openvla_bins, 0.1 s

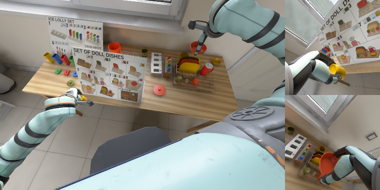R 253 -217 469, -4 46 89, 45 -78 43, 65, tips 12 0 105, 17 78 106, 3 76 106. L -315 17 527, -10 34 93, 46 85 -26, 29, tips 13 -18 105, 18 -59 105, 4 -60 105. Base. Camera 650, 3 -46 -89

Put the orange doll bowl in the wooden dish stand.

127 128 128 128 128 128 157 128 128 128 128 128 128 128 128 128 127 128 129 128 128 128 45 128 128 128 128 128 128 128 128 128 128 126 128
